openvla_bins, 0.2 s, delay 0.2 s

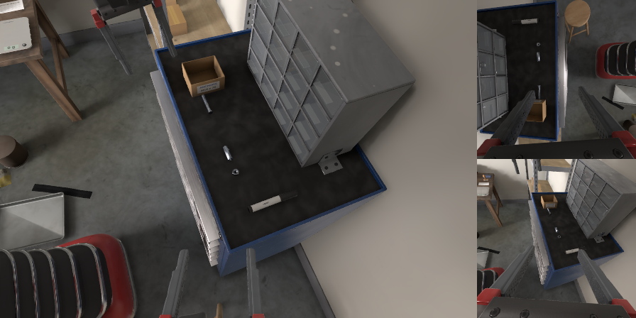R -29 138 386, -1 -45 89, 100 -2 0, 80. L -171 -194 543, 13 56 82, -89 43 -15, 80. Camera 699, 8 -43 -90

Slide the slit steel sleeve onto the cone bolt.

127 132 136 128 128 128 255 127 132 136 128 128 128 255
